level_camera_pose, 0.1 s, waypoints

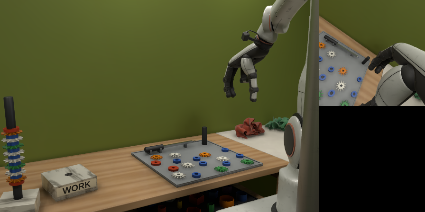R 298 178 1159, -1 100 -2, -44 1 90, 100, tips 22 0 177, 33 120 178, 9 123 178, -14 57 94, -30 55 85. Base. Camera 448, 0 19 98, 100 1 0
R574544540499600498456501590100t500500500i500500500m500500500r500500500l500500500 B500500500

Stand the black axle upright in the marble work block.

R562553549500600500457500590064t500518500i500480500m500480500l501500500
